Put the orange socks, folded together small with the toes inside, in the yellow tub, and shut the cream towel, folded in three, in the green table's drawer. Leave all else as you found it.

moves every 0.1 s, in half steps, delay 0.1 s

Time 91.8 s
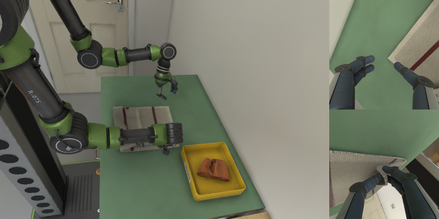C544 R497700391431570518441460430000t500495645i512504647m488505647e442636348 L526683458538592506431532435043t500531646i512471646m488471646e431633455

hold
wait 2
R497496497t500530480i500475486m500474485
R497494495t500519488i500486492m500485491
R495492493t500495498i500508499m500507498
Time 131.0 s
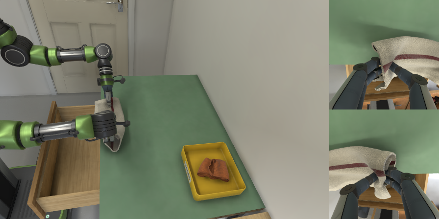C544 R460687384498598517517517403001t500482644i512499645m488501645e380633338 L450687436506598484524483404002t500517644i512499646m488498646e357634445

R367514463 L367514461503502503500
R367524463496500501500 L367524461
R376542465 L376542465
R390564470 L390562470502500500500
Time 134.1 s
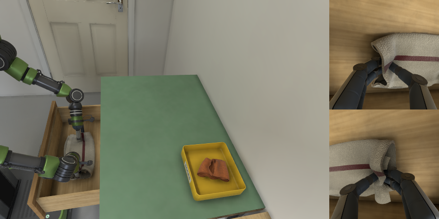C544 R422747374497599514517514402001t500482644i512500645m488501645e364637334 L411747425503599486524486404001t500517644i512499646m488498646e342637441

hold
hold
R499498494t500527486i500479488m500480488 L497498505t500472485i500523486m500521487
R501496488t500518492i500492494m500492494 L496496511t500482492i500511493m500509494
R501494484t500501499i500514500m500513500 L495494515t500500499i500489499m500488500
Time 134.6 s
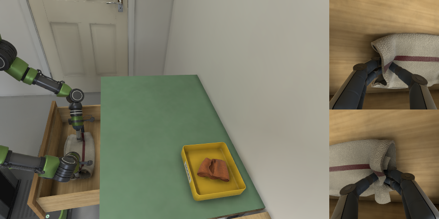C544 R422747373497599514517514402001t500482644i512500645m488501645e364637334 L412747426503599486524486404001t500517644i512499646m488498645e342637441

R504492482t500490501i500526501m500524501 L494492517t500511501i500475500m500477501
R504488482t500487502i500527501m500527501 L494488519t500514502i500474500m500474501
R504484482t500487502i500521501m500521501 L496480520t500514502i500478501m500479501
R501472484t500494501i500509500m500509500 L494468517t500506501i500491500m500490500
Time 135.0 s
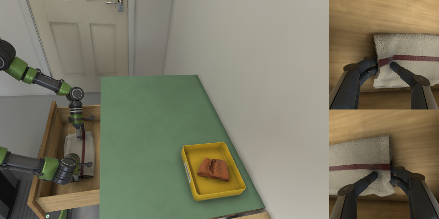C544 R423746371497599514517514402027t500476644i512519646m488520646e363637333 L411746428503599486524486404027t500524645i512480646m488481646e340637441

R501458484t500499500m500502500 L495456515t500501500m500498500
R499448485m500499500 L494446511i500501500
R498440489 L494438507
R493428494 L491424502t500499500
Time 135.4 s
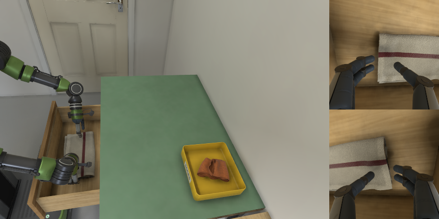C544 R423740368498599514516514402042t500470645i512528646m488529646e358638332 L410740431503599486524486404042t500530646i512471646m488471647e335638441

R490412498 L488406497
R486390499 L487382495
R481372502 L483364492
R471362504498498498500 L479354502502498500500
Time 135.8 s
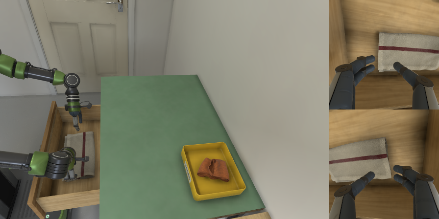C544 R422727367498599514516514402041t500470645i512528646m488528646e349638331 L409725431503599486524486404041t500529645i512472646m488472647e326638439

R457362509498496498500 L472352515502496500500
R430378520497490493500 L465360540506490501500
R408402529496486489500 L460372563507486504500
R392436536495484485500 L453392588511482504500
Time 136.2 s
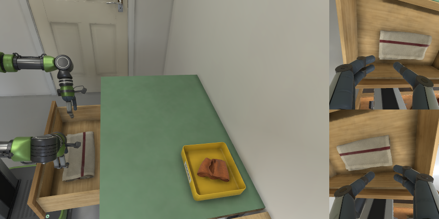C544 R416704369499599513519513403041t500470645i512528646m488528646e336636328 L405701433504599488526487404041t500529646i512472646m488472647e315637436

R387466539496482481500 L449410604513480505500
R378490544496480479500 L448428612513478505500
R372504546497478477500 L453440606513478507500
R373518547499478477500 L463456586511482506500
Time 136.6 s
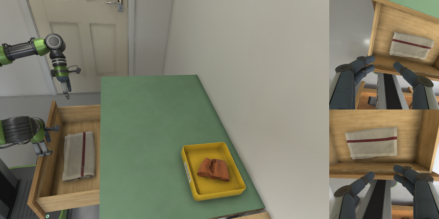C544 R398696375508599510529507405041t500470645i512528646m488528646e321631317 L397685449503600494536494407041t500529646i512472646m488472647e312636431

R382530546501478478500 L472468564509486506500
R398556548502482482500 L483480539
R415584553501486486500 L491490523
R439604555502490492500
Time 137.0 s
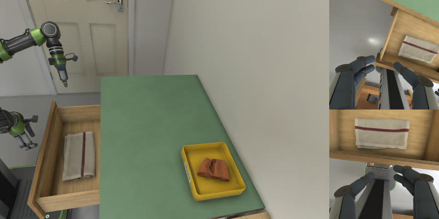C544 R379701383520597510541501409041t500470645i512528646m488528646e325626295 L392679461501600499544499410041t500529646i512472646m488472647e314636428

R462612553
R479602542
R487584532
R492554519
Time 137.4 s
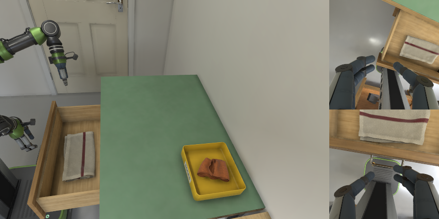C544 R371718392523597511545499411041t500470645i512528646m488528646e340630295 L392678463500600500545500411041t500529646i512472646m488472647e315636428

R496528509
R497510503
hold
hold
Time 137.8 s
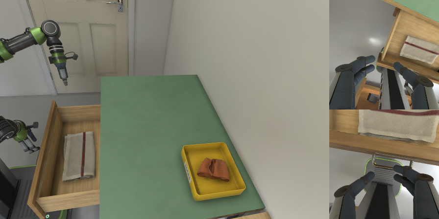C544 R370725394523597511545500411041t500470645i512528646m488528646e342631299 L392678463500600500545500411041t500529646i512472646m488472647e315636429

hold
hold
R500500500
R502500500
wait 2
R500500500
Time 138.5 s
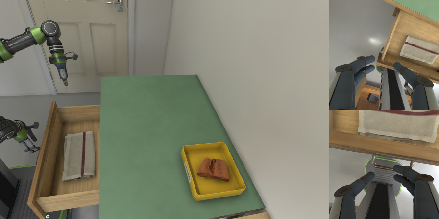C544 R371725394523597512545500411041t500470645i512528646m488528646e342632300 L392678463500600500545500411041t500529646i512472646m488472647e315636429

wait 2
R522500505501502496500
R545500510504504491500
R570500515507508487500
R586500518507510485500
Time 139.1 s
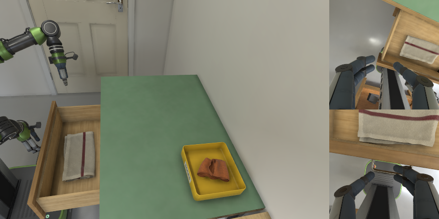C544 R375725395525596512544500410041t500470645i512528646m488528646e341632301 L392678463500600500545500411041t500529646i512472646m488472647e315636429

R597500523508512483500i500501501
R603498524508512483500
R605498524506512483500
R606498523506510481500i500503501
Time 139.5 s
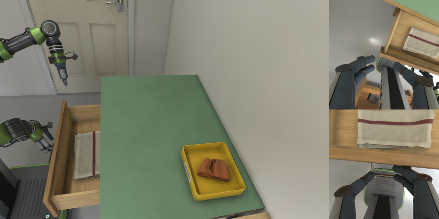C544 R390726398534593514538500407040t500470645i512526646m488528646e339634307 L392678463500600500545500411041t500529646i512472646m488472647e315636429

R604498522506510481500
R604498522506510481500
R604498522506512481500i500505501
R603498524506512481500
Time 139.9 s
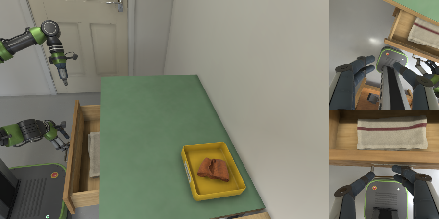C544 R407726402544589515532500405040t500470645i512526646m488528646e341636316 L392678463500600500545500411041t500529646i512472646m488472647e315636429

R603498524504512480500
R604498522504512480500i500506502
R600496521504510482500i500506502
R592496520504510482500i500506502
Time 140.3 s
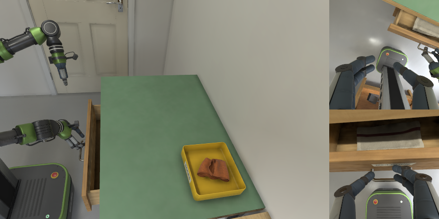C544 R424726406553583514525500403040t500470645i512526646m488528646e346637325 L392678463500600500545500411041t500529646i512472646m488472647e315636429

R572498515503508486500i500506501
R553498511502506490500
R532498505501504494500
hold
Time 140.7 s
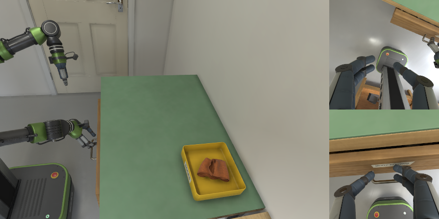C544 R435726408560579513521500402041t500470645i512528647m488528646e352638331 L392678463500600500545500411041t500529646i512472646m488472647e315636429

hold
hold
R502498500
R506498501
R510498502
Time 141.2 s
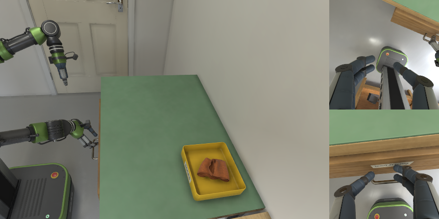C544 R437726408560579512520500402041t500470645i512529647m488528646e353638332 L392678463500600500545500411041t500529646i512472646m488472647e315636429

R514498503i500504500
R516498503
R517498506i500503500
R517498506i500503501
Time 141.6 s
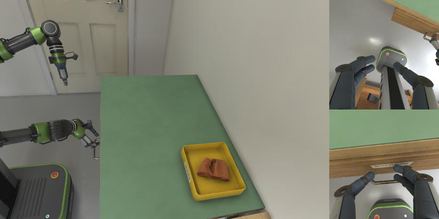C544 R439726408560579512520500402041t500470645i512529646m488528646e354638333 L392678463500600500545500411041t500529646i512472646m488472647e315636429

R516498503
R516498503
R518498504i500502501
R500500500500500500500
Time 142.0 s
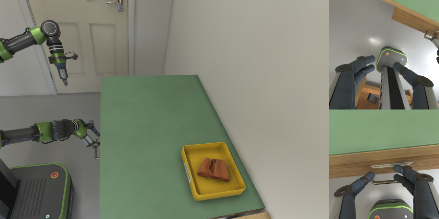C544 R440726409560579512520500402041t500470645i512528646m488528646e356638334 L392678463500600500545500411041t500529646i512472646m488472647e315636429

R498498502
R498498502i500503502
R500498500500498500500
R500498500
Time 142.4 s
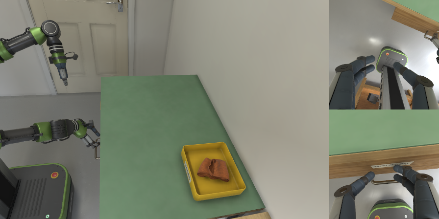C544 R440726409560579512519500402041t500470645i512529647m488528646e356638334 L392678463500600500545500411041t500529646i512472646m488472647e315636429

hold
R500498500
R490494500500498498500
R475490495
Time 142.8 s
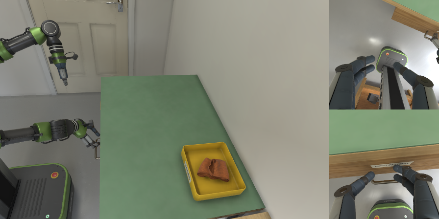C544 R440726409560579512520500402041t500470645i512529647m488528646e356638334 L392678463500600500545500411041t500529646i512472646m488472647e315636429

R445482488i500501500
R420476481i500499499
R400462470i500498499
R392452459
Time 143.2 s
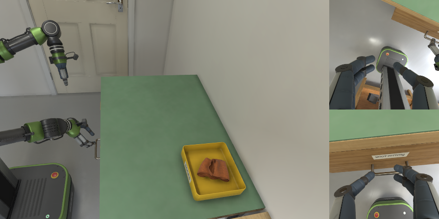C544 R431723407561579512520499402042t500470645i512529647m488528646e350638329 L392678463500600500545500411041t500529646i512472646m488472647e315636429

R396448451
R408450452
R436462464
R464478478
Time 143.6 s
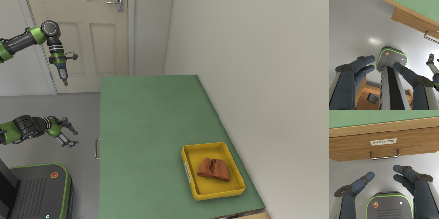C544 R415715400561578512520499402041t500470645i512529647m488528646e339635314 L392678463500600500545500411041t500529646i512472646m488472647e315636429

hold
hold
hold
hold
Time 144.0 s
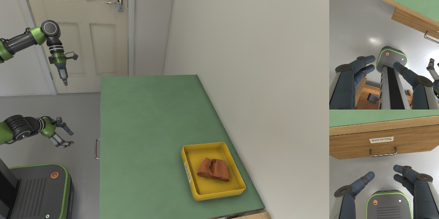C544 R412713398561578512520500402041t500470645i512529647m488528646e337634309 L392678463500600500545500411041t500529646i512472646m488472647e315636429

hold
R500500500
hold
hold
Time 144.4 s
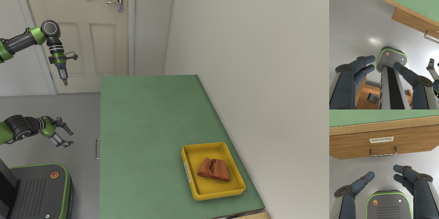C544 R412713398561578512520500402041t500470645i512529647m488528646e337634309 L392678463500600500545500411041t500529646i512472646m488472647e315636429

hold
hold
hold
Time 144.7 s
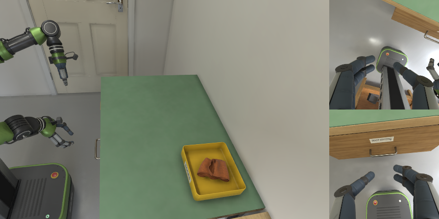C544 R412713398561578512520500402041t500470645i512529647m488528646e337634309 L392678463500600500545500411041t500529646i512472646m488472647e315636429

hold
hold
hold
hold
hold
hold
hold
hold
R498500500
done
